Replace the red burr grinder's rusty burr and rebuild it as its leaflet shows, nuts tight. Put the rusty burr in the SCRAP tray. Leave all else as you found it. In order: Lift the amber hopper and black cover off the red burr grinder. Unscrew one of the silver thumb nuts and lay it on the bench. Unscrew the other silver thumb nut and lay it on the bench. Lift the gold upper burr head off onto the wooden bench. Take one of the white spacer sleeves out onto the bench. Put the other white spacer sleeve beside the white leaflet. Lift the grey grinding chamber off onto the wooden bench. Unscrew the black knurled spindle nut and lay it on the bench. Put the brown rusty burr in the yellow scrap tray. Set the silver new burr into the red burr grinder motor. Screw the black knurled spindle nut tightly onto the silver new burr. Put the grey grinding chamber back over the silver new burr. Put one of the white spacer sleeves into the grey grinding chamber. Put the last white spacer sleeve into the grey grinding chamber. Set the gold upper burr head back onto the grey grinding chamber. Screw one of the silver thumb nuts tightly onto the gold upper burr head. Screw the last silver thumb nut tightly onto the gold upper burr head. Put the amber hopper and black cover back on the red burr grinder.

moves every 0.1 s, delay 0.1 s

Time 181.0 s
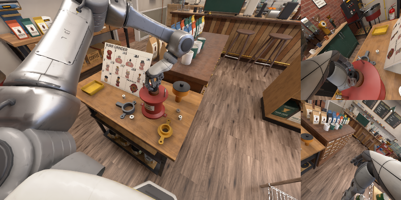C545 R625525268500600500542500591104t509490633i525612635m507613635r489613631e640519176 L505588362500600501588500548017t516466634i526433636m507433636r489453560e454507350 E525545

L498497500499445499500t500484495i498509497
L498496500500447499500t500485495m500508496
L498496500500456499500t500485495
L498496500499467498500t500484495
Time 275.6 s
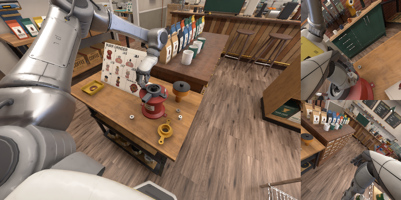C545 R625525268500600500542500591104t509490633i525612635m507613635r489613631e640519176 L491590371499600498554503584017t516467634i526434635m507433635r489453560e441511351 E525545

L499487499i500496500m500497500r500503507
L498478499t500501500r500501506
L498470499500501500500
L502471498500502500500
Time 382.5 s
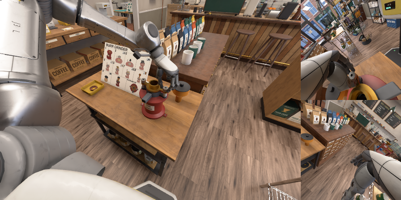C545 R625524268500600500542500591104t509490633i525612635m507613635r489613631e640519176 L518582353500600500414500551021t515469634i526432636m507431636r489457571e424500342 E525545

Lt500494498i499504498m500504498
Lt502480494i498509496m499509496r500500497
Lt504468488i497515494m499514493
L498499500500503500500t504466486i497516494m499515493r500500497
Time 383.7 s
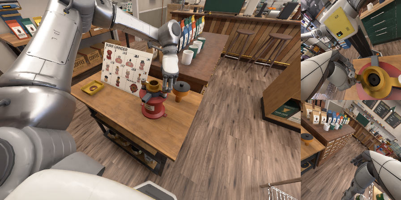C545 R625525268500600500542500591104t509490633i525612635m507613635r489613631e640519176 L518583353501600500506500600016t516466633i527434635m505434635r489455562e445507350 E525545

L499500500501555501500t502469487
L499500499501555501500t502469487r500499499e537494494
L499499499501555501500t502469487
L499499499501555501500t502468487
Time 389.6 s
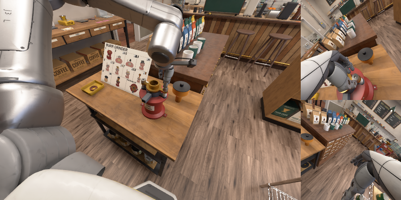C545 R625525268500600500542500591104t509490633i525612635m507613635r489613631e640519176 L518577352500600500480500402035t514475635i526422636m507425636r489457572e434492341 E525545

Lt493553484i499448480m500446483r497436547
Lt495542480i498462479m499456481r499407524
Li499480486r502427500
Lt499510492m500487491
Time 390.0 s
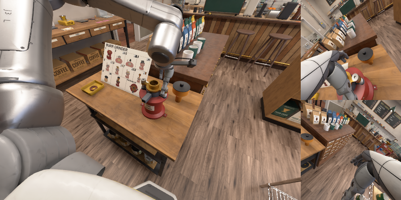C545 R625525268500600500542500591104t509490633i525612635m507613635r489613631e640519176 L518577352500600500480500402104t506530623i525366618m507370621r487396623e434492341 E525545

Lr501487492
hold
L499500500t500496504i500501501m500502502r500499501
L503500504t501491508i500505505m500506506r500506506
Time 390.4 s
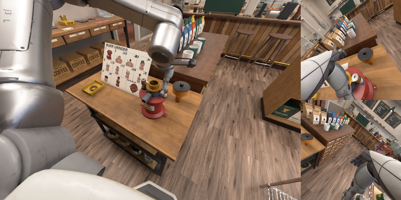C545 R625525268500600500542500591104t509490633i525612635m507613635r489613631e640519176 L518577352500600500480500402104t506538616i525358612m507357613r489358609e434492341 E525545

L509499509500500501500i500508508m500509509r500510509
L519499518500499503500t501492505i500510509m500511509r500511509
L529500527501499505500i500511509m500511508r500511509
L536501533501498505500i500506504m500506504r500505504e545505507
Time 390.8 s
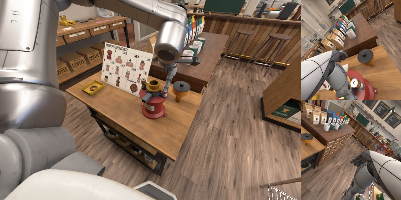C545 R625525268500600500542500591104t509490633i525612635m507613635r489613631e640519176 L523577357497600500480499402104t507529624i525366620m507367622r489367618e439493342 E525545

L539502536502498505500i500505504m500504504r500504503
L540505536502499506500i500504503m500502502
L539509536502499505500t500499500r500501501
L531515529502499504500t500498500i499500500
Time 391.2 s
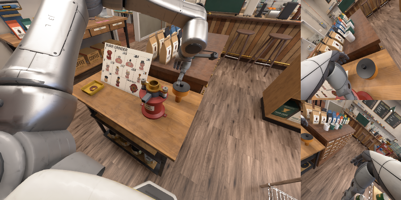C545 R625525268500600500542500591104t509490633i525612635m507613635r489613631e640519176 L540579372487599500483498402104t507525626i525374626m507374628r489374624e459497345 E525545

L522522521502499502500t500496502i500503501m500502500
L511529511t500499500i500500501m500501500
L502534503502500500500t500498500i500501500
L499529500t499493503i500503501m500502501
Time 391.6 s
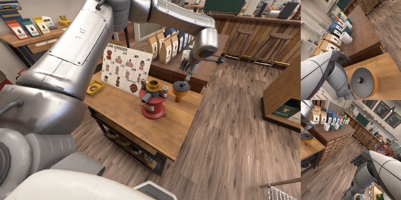C545 R624525268500600500542500591104t509490633i525612635m507613635r489613631e639519176 L550588382482598501484498401104t507523627i525376628m507376628r489374624e473506347 E525545

L499519499t500500499i500499500m500499500
L499509499t500502499i500498500
L499502499
hold
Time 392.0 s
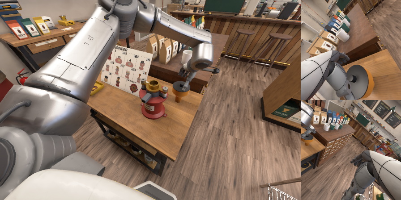C545 R625525268500600500542500591104t509490633i525612635m507613635r489613631e640519176 L550598382482598502484499401104t508521627i525375628m507375628r489374624e475511348 E525545

L498499499
hold
L498503499
L498509498
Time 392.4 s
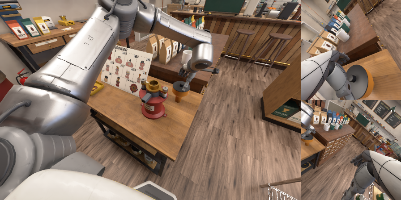C545 R625525268500600500542500591104t509490633i525612635m507613635r489613631e640519176 L550598382482598503484500401104t507522627i525375628m507375628r489374624e475511348 E525545

L498514498
L497516499
L497514499
L498511499
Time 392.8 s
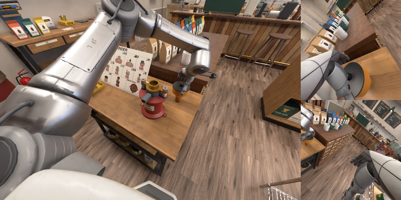C545 R625525268500600500542500591104t509490633i525612635m507613635r489613631e640519176 L550604382482598502484500401104t507522627i525375628m507375628r489374624e476514349 E525545

L499506499
hold
hold
Lt500499500i500503502m500502501r500502501
Lt501495502i500507504m500505503r500505503
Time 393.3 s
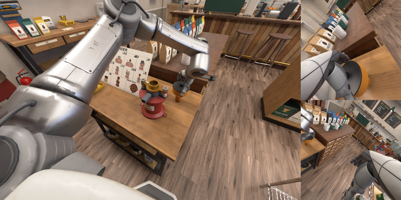C545 R625525268500600500542500591104t509490633i525612635m507613635r489613631e640519176 L550607382482598503484500401104t507522627i525375628m507375628r489374624e477515350 E525545

Li500507504m500505503r500505503
Lt500496502i500506503m500505503r500505503
Lt500497502i500505503m500504503r500505503
Li500505503m500504503r500504503
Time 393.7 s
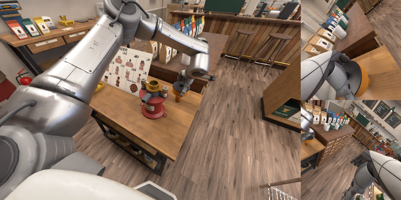C545 R625525268500600500542500591104t509490633i525612635m507613635r489613631e640519176 L550607382482598503484500401104t508518629i525383632m506381632r489380628e477515350 E525545

Lt500496503i500505503m500505503r500504503
Lt500496502i500506501m500506502r500505502
Lt501494502i500501500m500506501r500506501
Lt501493502i500498499m500505500r500506500
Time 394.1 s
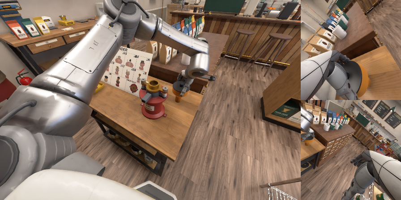C545 R625525268500600500542500591104t509490633i525612635m507613635r489613631e640519176 L550607382482598503484500401104t508513632i525390635m506387635r489386631e477515350 E525545

Lt500500501m500505500r500505500
Li500498499m500506500r500506500
Li500498499m500501500r500502500
Lt500484503i500506502m500504501
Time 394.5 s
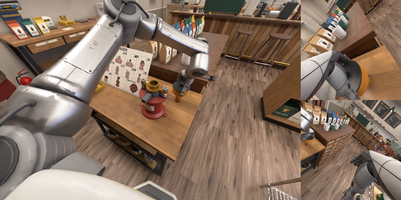C545 R625525268500600500542500591104t509490633i525612635m507613635r489613631e640519176 L550607382482598503484500401104t509512632i525387634m506392635r489393631e477515350 E525545

Lt501466504i499517504m500508501
Lt501454501i499524504m500514500
Lt501458500m500516500r500509501
L498493500t501455500i498526504m500522499r500511502
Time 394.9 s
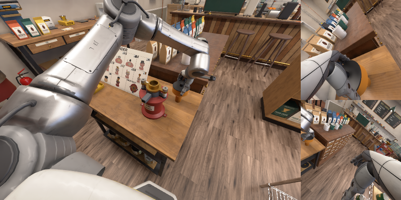C545 R625525268500600500542500591104t509490633i525612635m507613635r489613631e640519176 L550606382482598503484500401098t510505634i526390635m506391635r489392631e477515350 E525545

L498483500t501455500
L499466500t501455500
L499451499t501453500r501507501e493475492
L499442499t501452500i497522503m501519499e492472490
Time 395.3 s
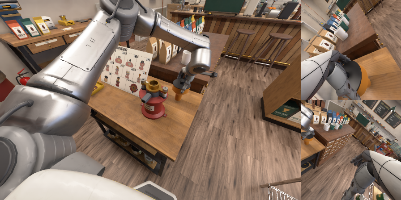C545 R625525268500600500542500591104t509490633i525612635m507613635r489613631e640519176 L550597382482598503484500401097t509507633i527393636m506393636r488395632e474508347 E525545

L498438499t501452500e491473489
L496439498t501452500
L492439497t501452500i496523503
L486441493500500501500t501452500
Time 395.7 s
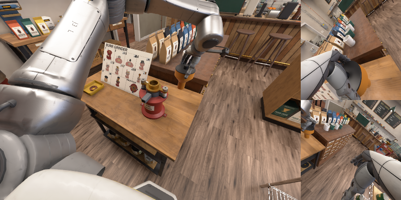C545 R625525268500600500542500591104t509490633i525612635m507613635r489613631e640519176 L549570381482598503484500401097t509506634i527392636m506393636r488395632e468496343 E525545

L477444489t501452500
L466454484t501452500
L456466479t501452500
L449480477499500501500t501452500r502507500
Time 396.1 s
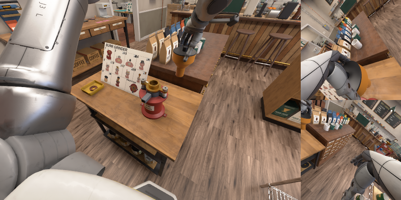C545 R625525268499600500542500591104t509490633i525612635m507613635r489613631e639519176 L540550377482598503484500401097t509506634i526392636m506393636r488395632e458488339 E525545

L445491475t501452500e451490489
L446499475t501452500
L451502476t501452500
L463504482t501452500r501508501
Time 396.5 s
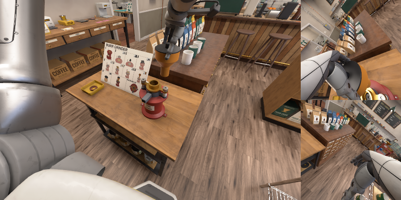C545 R625524268500600500542500591104t509490633i525612635m507613635r489613631e640519176 L515545365482598503484500401097t509506634i526392636m506393636r489395631e431483333 E525545

L477505489t501452500
L488509495t501452500
L496512498t501452500i496522503
L499509499500500501500t500452500
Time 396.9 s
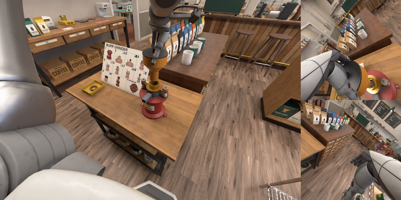C545 R625524268500600500542500591104t509490633i525612635m507613635r489613631e640519176 L507548362482598503484500401097t509506634i526392636m506393636r489395632e426484332 E525545

L499502499500500501500t500452500
L498499499t500452499
Lt500452499
Lt500452499
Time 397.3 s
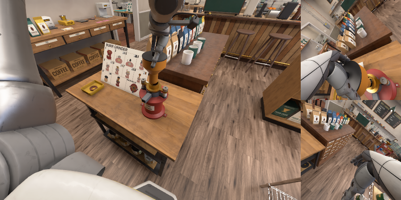C545 R625525268500600500542500591104t509490633i525612635m507613635r489613631e640519176 L507550361481598502484499401097t509506634i526392636m506393636r489395632e426485333 E525545

Lt500452499
L499500499500500499500t500453499i496523503r502508501
L499503499501500498500t500453499
L498505500501500497500t500453499
L497505500501500498500t500453499r502507501
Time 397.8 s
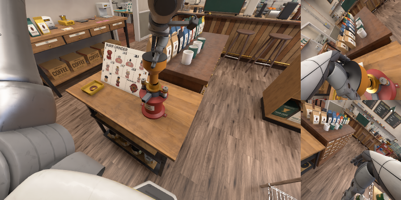C545 R625525268500600500542500591104t509490633i525612635m507613635r489613631e640519176 L507551361482598503484500401097t509506634i526392636m506393636r489395632e426485333 E525545

Lt500452499
L499500498t500453499
L500500498t499453499
Lt499453499
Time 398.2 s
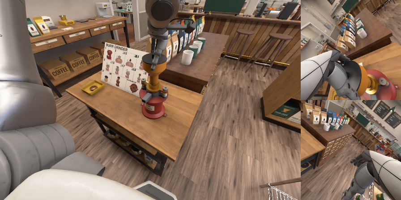C545 R625524268500600500542500591104t509490633i525612635m507613635r489613631e640519176 L507553361484599504484501401097t509506634i526392636m506393636r489394632e425486333 E525545

L500500499t499452499
L500500500t499452499i496522503
L499499501t499452499
L498499501t499452499
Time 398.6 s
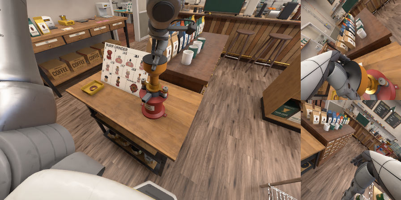C545 R625524268500600500542500591104t509490633i525612635m507613635r489613631e640519176 L507553361483599504484501401097t509506634i526392636m506393636r489395632e426486334 E525545

L497500500t499452499m501519499
L498502499t499452499
L498502499t499452499
Lt499452499
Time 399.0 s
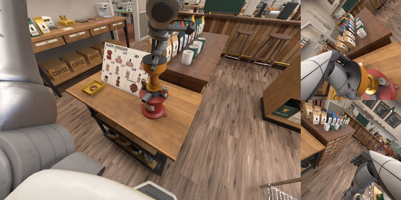C545 R625524268500600500542500591104t509490633i525612635m507613635r489613631e640519176 L507554362483599504484501401097t509506634i525392636m506393636r489394632e425486334 E525545

Lt499452499
L499499499t499452499
Lt499452499
L499501499t499452499e502498500
L499506499t499452499e503499501
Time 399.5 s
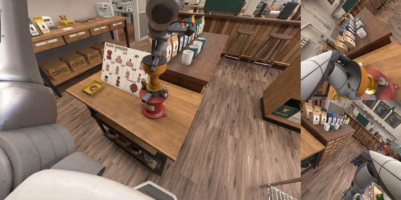C545 R625525268500600500542500591104t509490633i525612635m507613635r489613631e640519176 L507555362484599504484501401097t509506634i525392636m506393636r489394632e425486334 E525545

L498508499t498452499
L498509499t498452499m502520499
L499506500t498452499
L499503500t498452499
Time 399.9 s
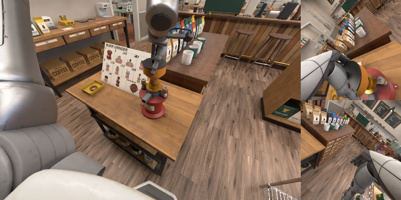C545 R625525268500600500542500591104t509490633i525612635m507613635r489613631e640519176 L507558361483599504484501401097t509506634i525392636m507393636r489395632e426487334 E525545

Lt498452499
Lt498452499
L498501500t498452499
Lt498473502i497512502m501511500r501504500
Lt500498500i500501500m500501500r500501500
L498501500500499500500t500501500i500500501m500499500r500499500
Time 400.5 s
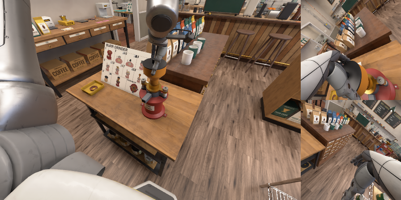C545 R625525268500600500542500591104t509490633i525612635m507613635r489613631e640519176 L507559362483599504484501401098t509507633i525392635m507393636r489395632e426487335 E525545

Li500499500
Lt500499501m500499500r500498500
Lt500498501i499501500m500499500
Lt500501500i499497499m500495500r500495500
Lt500504498i499493497m500492498r500491497
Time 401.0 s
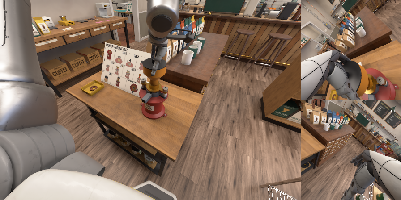C545 R625525268500600500542500591104t509490633i525612635m507613635r489613631e640519176 L507559362483599504485501401104t509511633i526388635m507391635r489392632e426487335 E525545

L498496500t499509494i499488493m500489495r500488495
L499488499t499512492i500488492m500489493r500489494
L498478499t499508495i500493495m500492494r500491495
L494470499500500499500t500503499i500498499
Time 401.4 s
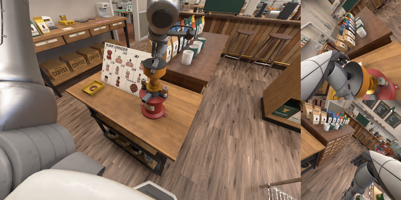C545 R625525268500600500542500591104t509490633i525612635m507613635r489613631e640519176 L507555361483599504485501401104t508521627i525376627m507378630r489378626e426486334 E525545

L484472499500500498500m500498499
L467482499499500497500
L451492500498500495500e446514482
L442496500498501494500
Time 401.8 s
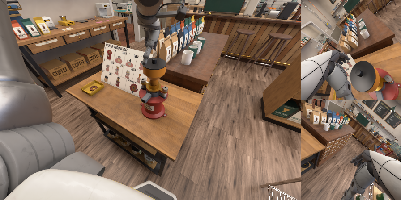C545 R625525268499600500542500591104t509490633i525612635m507613635r489613631e640519176 L497546362487599503485501401104t507522626i525375627m507375628r489375624e415486330 E525545

L441498499498501494500
L442498499498500494500
L450498499499500495500
L464499499499500496500
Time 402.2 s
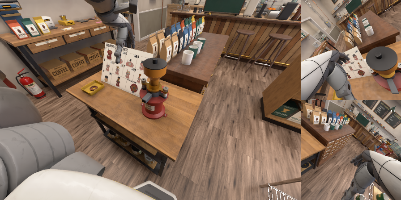C545 R625525268500600500542500591104t509490633i525612635m507613635r489613631e641519176 L471545362498600501484500401104t507522626i525375627m507375628r489375624e383503315 E525545

L480499499499500498500
L492499500
hold
hold
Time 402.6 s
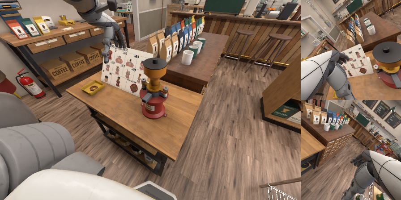C545 R625525268500600500542500591104t509490633i525612635m507613635r489613631e640519176 L466545362500600500483500401104t507522626i525375627m507375628r489375624e378506311 E525545

hold
hold
hold
hold
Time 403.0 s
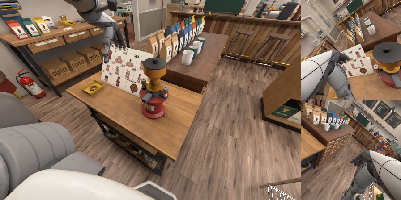C545 R625525268500600500542500591104t509490633i525612635m507613635r489613631e640519176 L466545362500600500484500401104t507522626i525375627m507375628r489375624e379506311 E525545

hold
hold
hold
hold
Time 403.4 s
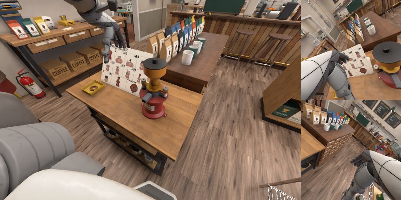C545 R625525268500600500542500591104t509490633i525612635m507613635r489613631e640519176 L466545362500600500484500401104t507522626i525375627m507375628r489375624e379506311 E525545

hold
hold
hold
hold
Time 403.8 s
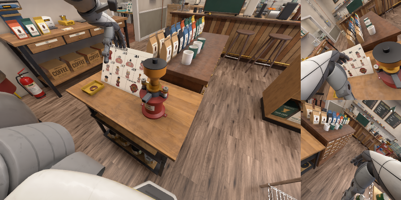C545 R625525268500600500542500591104t509490633i525612635m507613635r489613631e640519176 L466545362500600500484500401104t507522626i525375627m507375628r489375624e379506311 E525545

done
